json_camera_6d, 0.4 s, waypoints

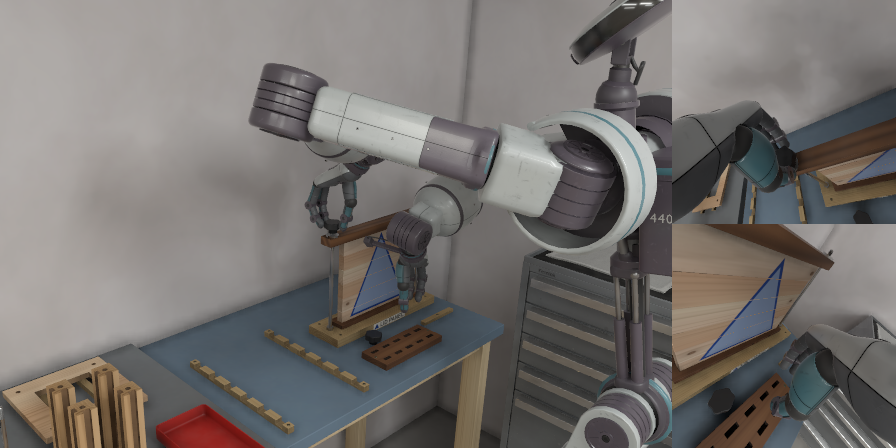R 187 193 1792, -3 94 33, 37 -29 88, 53, tips 21 21 153, 29 94 155, 6 95 154. L -7 -7 1733, -3 95 31, 83 20 -52, 33, tips 22 -31 153, 30 -85 154, 6 -85 154. Base. Camera 894, 3 -94 -33
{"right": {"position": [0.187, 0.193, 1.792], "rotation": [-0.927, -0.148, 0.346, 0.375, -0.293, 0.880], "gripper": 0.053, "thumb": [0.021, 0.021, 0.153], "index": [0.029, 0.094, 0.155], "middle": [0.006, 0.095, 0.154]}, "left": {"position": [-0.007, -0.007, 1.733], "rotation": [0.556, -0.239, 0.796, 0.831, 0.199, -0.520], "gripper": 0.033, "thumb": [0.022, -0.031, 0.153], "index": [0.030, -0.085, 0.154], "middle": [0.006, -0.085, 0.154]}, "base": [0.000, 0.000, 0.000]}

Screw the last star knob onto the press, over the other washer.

{"right": {"position": [0.097, 0.257, 1.803], "rotation": [-0.736, -0.241, 0.633, 0.676, -0.219, 0.703], "gripper": 0.054, "thumb": [0.021, 0.021, 0.153], "index": [0.029, 0.095, 0.155], "middle": [0.006, 0.095, 0.154]}, "left": {"position": [-0.007, -0.007, 1.732], "rotation": [0.556, -0.240, 0.796, 0.831, 0.197, -0.521], "gripper": 0.018, "thumb": [0.023, -0.056, 0.146], "index": [0.030, -0.069, 0.150], "middle": [0.006, -0.078, 0.151]}, "base": [0.000, 0.000, 0.000]}
